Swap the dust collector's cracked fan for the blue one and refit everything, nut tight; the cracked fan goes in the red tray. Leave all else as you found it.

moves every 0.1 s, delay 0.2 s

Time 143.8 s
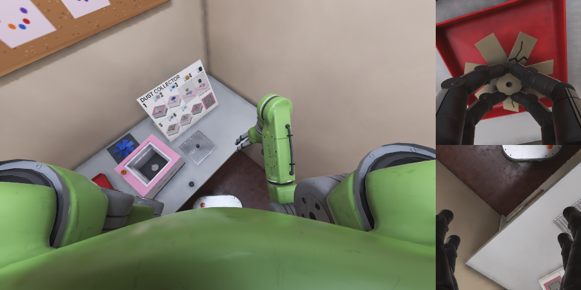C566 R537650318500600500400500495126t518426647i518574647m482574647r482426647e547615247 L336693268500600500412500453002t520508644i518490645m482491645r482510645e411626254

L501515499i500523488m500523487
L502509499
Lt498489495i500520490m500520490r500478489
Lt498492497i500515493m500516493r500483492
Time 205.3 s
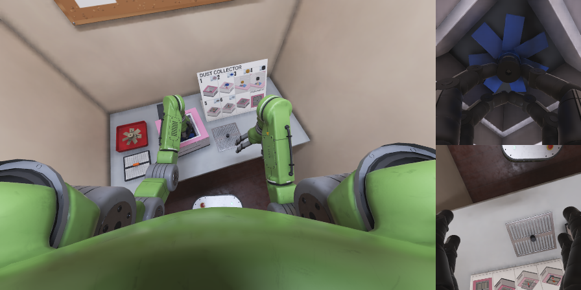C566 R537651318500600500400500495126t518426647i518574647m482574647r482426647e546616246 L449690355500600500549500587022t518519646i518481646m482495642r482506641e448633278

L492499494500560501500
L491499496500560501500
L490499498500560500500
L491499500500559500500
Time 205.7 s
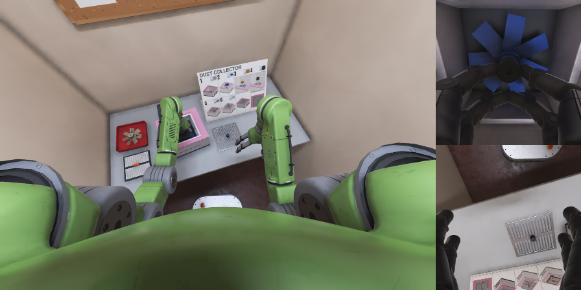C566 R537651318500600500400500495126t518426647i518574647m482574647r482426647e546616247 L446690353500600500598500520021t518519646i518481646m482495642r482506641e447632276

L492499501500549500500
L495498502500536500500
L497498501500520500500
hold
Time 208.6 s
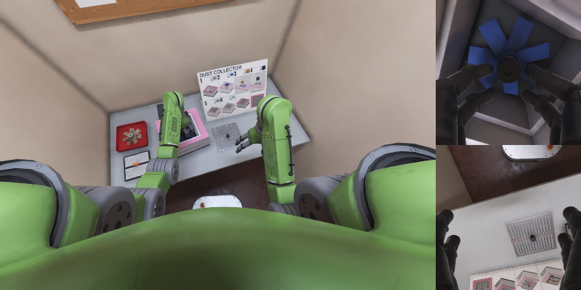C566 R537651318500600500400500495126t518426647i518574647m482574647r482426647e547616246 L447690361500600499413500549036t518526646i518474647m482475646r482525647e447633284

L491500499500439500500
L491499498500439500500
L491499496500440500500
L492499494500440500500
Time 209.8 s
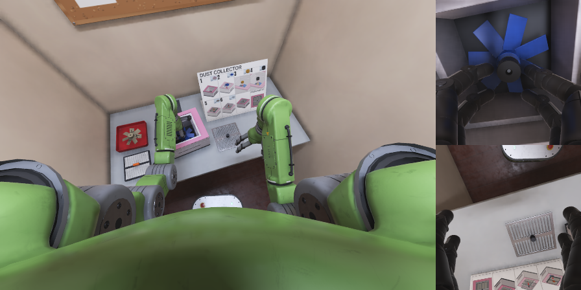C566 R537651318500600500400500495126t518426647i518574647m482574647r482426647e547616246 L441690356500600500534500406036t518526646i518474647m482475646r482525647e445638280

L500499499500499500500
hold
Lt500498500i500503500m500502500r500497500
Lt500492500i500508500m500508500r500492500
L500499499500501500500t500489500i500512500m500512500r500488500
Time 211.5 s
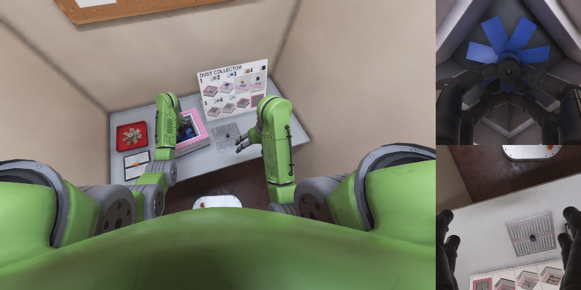C566 R537651318500600500400500495126t518426647i518574647m482574647r482426647e547616246 L441691360500600500442499418022t518519646i518481646m482494642r482505642e446636283

L508499503500559499500
L509499501501559500500
L509499499501559500500
L509499497500559500500
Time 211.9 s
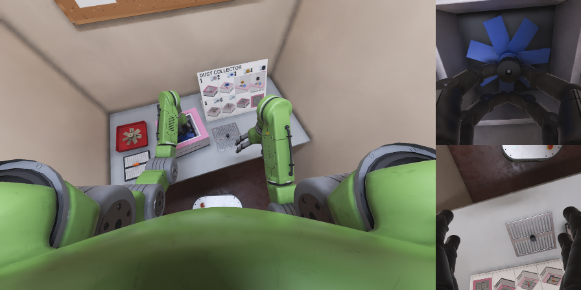C566 R537651318500600500400500495126t518426647i518574647m482574647r482426647e547616246 L445691362500600500401500489022t518519646i518481646m482494642r482505642e446634285

L508499495500558500500
L507499494500558500500
L506499493500559500500
L504499491500559500500
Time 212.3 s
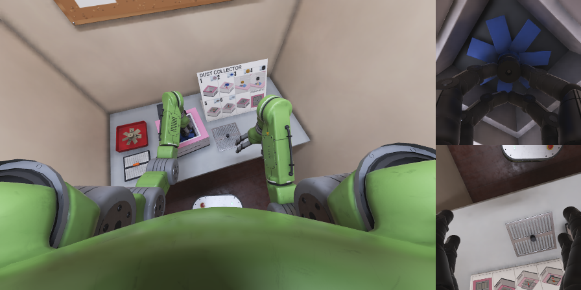C566 R537651318500600500400500495126t518426647i518574647m482574647r482426647e546616246 L448691360500600500425500566022t518519646i518481646m482494642r482505642e447634283

L502499491500559500500
L501499490500559500500
L499499490500559500500
L497499491500559500500
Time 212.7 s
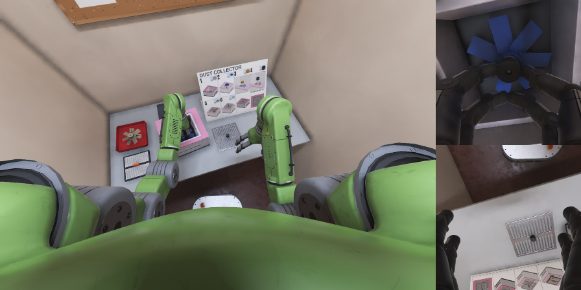C566 R537651318500600500400500495126t518426647i518574647m482574647r482426647e546616246 L449691357500600500500500600022t518519646i518481646m482494642r482505642e448633280

L495499492500559500500
L494499493500559500500
L492499494500559500500
L491499496500559500500
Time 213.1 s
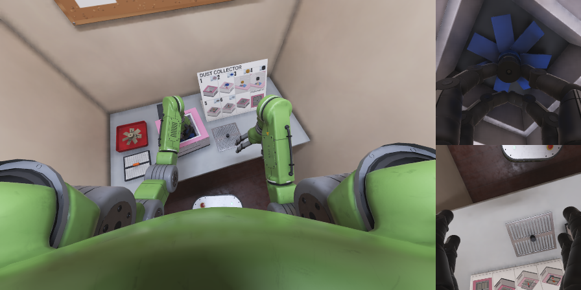C566 R537651318500600500400500495126t518426647i518574647m482574647r482426647e546616247 L448691354500600500574500567022t518519646i518481646m482494642r482505642e447633277

L491499498500559500500
L491499499500557500500
L493499500501548500500
L495499501501536500500
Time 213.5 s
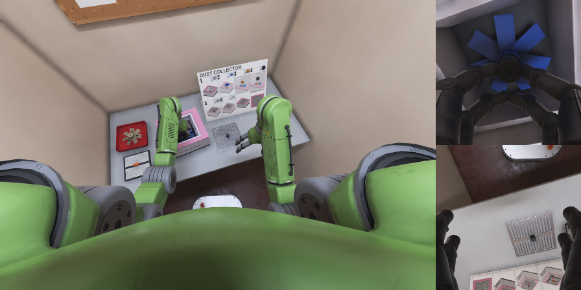C566 R537651318500600500400500495126t518426647i518574647m482574647r482426647e546616247 L444691353500600500600500491022t519519646i518482646m482494642r482505642e446631276

L497499500500521500500
hold
hold
hold
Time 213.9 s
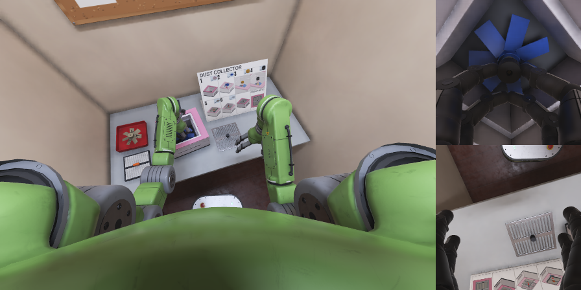C566 R537651318500600500400500495126t518426647i518574647m482574647r482426647e547616246 L443691353500600500591500458021t519519646i518482646m482494642r482505642e446630276

Lt499487495i501520492m500508496r500491496
Lt500495499i500507498m500503499r500497499
Lt500501500i500499500m500499500r500501500
Lt500501500i500499500m500499500r500501500
Lt500502500i500498500m500498500r500502500
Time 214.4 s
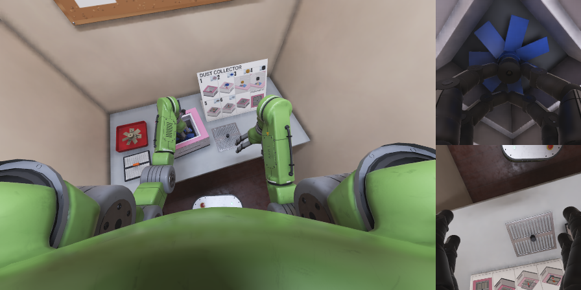C566 R537651317500600500400500495126t518426647i518574647m482574647r482426647e547616246 L443690353500600500591500458024t520520646i518481647m482493642r482506642e446630276

Lt500502500i500498500m500498500r500502500
Lt500506500i500495500m500492501r500508501
Lt499505500m500487503r500513503
Lt499503500m500486504r500514504
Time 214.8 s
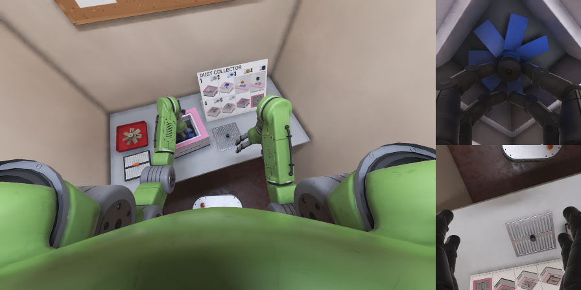C566 R537651318500600500400500495126t518426647i518574647m482574647r482426647e547616247 L443691353500600500591500458030t520524646i518478647m482490642r482509642e446630276

Lt499500500m500489503r500511503
L500498499r500507502
L500489499500496500500m500496501
L500479499500491500500
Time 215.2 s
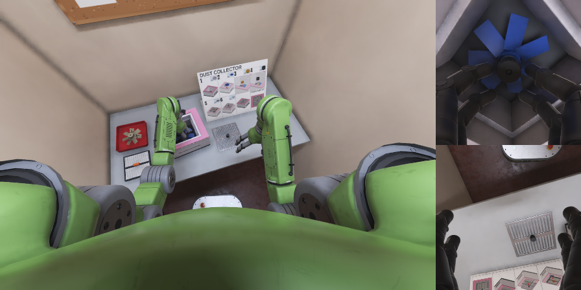C566 R537651318500600500400500495126t518426647i518574647m482574647r482426647e547616247 L443690353500600500591500458036t519526646i518474647m482476646r482524646e446630276

L500469500500484500500r500501500
L500463499500478500500r500501500
L498460498500475500500
L495463495500476500500
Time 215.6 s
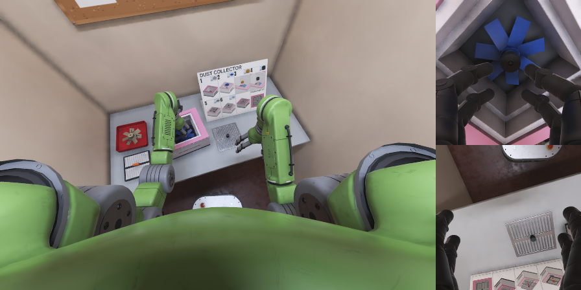C566 R537651318500600500400500495126t518426647i518574647m482574647r482426647e547616246 L443679353500600500598500478036t519526646i518474647m482474647r482525647e446627277

L487472490499478500500
L477482484499479500500
L468492477499474500500
L462497473499468500500
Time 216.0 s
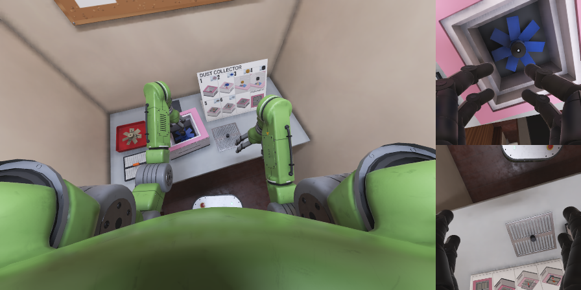C566 R537651318500600500400500495126t518426647i518574647m482574647r482426647e546616246 L438667350500600500599500510036t519526646i518474647m482474647r482526647e444624275

L458500470499460500500
L456500470500455500500
L456502469499452500500
L458505470499451500500e494505485
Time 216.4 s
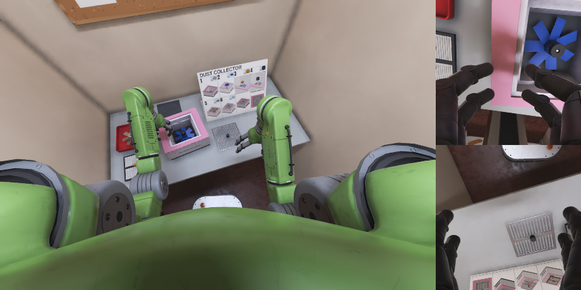C566 R537651318500600500400500495126t518426647i518574647m482574647r482426647e547616247 L421666338501600501580499560036t519526646i518474647m482474647r482526647e441626267

L458513471499452501500e495506486
L458521471499454501500
L460525471499458501500
L462524472500462501500
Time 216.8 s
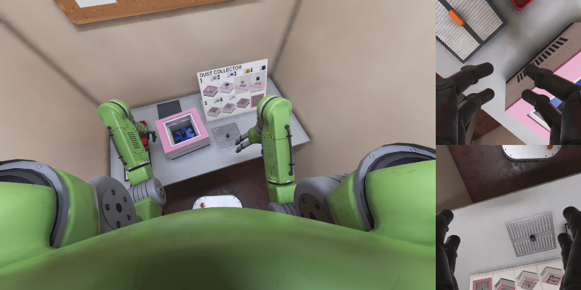C566 R537650318500600500400500495126t518426647i518574647m482574647r482426647e547616247 L404671326501600500524500597036t519526646i518474647m482474647r482526647e439629261

L466522475500470501500
L471519479500477501500
L477516484499484501500
L483511488499488501500
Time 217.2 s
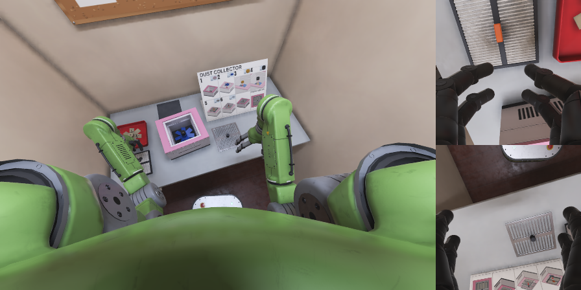C566 R537650318500600500400500495126t518426647i518574647m482574647r482426647e547616247 L390681316501600500479500598036t519526646i518474647m482474647r482526647e438634258

L491506493
hold
L500500499500500500500
hold
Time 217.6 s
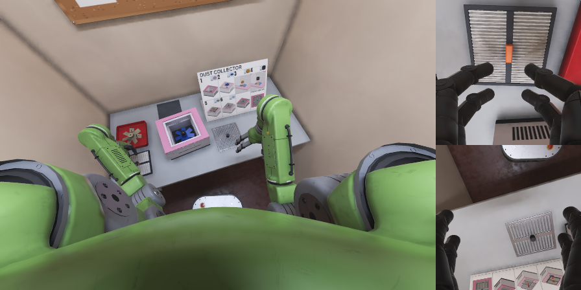C566 R537650318500600500400500495126t518426647i518574647m482574647r482426647e547616247 L385684313500600500469500595036t519526646i518474647m482474647r482526647e437635258

L501499499
L501501499t500498500i500503500m500503500r500497500
L501508499t500495500i500505500m500505500r500495500
L500517499m500505500r500495500
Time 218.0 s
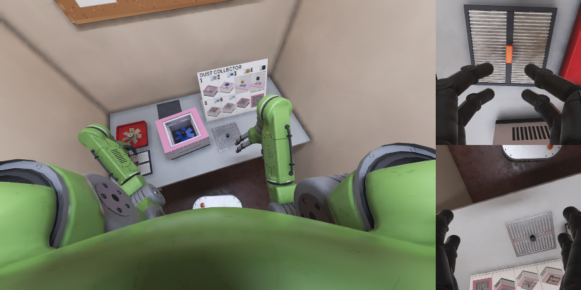C566 R537650318500600500400500495126t518426647i518574647m482574647r482426647e547616247 L385684313500600500469501595035t519526646i518475647m482475647r482525647e436635258

L500524499t500499500i500502500m500502500r500498500
L500527499t500495498i500509497m500509497r500491497
L500525499t500499500i500501500m500501500r500499500
L501521499501500501500t500495499i500507498m500507498r500493498
